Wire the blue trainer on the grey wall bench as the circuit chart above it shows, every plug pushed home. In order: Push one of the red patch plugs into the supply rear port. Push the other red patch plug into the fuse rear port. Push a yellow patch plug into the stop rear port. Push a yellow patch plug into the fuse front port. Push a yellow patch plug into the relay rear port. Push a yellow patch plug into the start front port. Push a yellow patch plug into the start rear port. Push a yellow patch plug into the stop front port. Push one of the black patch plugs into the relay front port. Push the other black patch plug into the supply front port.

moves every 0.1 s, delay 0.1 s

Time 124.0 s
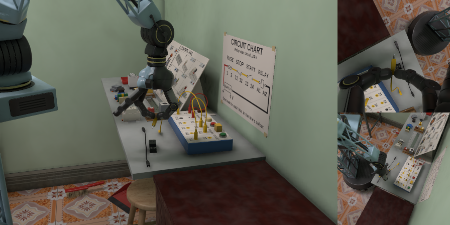C520 R493606523499600506404498529003t500484658i530625657m500511660r470626656e421453484

R538506505523509489500
R537507505523508488500e498537444
R536508504523508487500e499540448
R533509504521508487500e498545447
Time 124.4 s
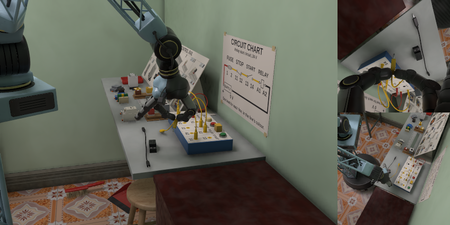C520 R509608526517592537409500541003t500484658i530625657m500511660r470626656e421468462

R529509503518507488500e496550447
R526508503516506489500e494554448
R524508505515506489500e495556453
R523509508514506489500e498556460
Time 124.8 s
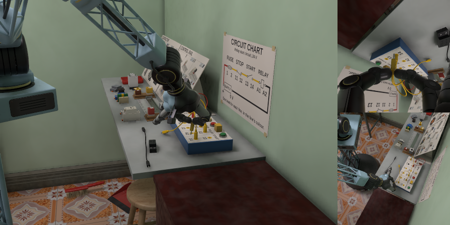C520 R522611528535576555414503550003t500484658i530625657m500511660r470626656e420489443

R522510510513506490500
R521509513511505491500
R517509519508504493500
R513509525505503496500
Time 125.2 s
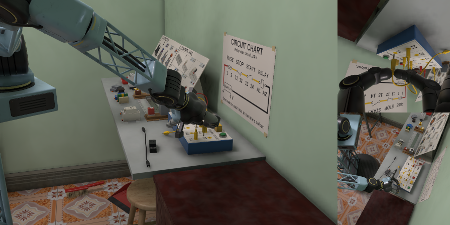C520 R531615533548561563418505557003t500484658i530625657m500511660r470626656e422510432

R509509523503501497500
R506508515502501498500
R503505508
R500503505
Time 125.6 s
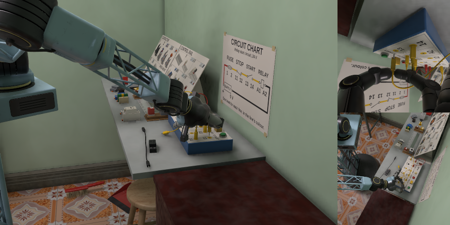C520 R535618541552557564420506559003t500484658i530625657m500511660r470626656e427516432

hold
R500501500
hold
hold
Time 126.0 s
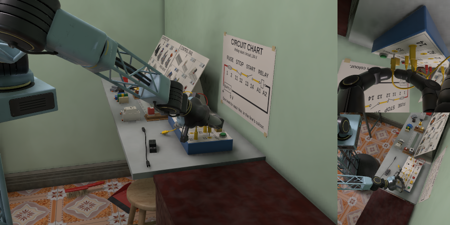C520 R535619542552556564420506559003t500484658i530625657m500511660r470626656e428516432

hold
R500500500501500500500
R500502501
R501503502502500499500
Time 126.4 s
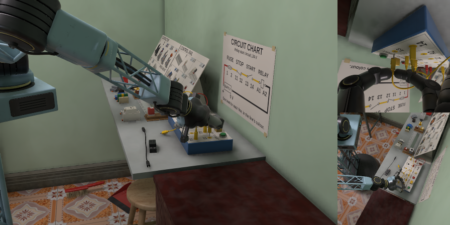C520 R535619542552556565420505559003t500484658i530625657m500511660r470626656e427517432

R501504502
R500504500
R500504500
R500505500
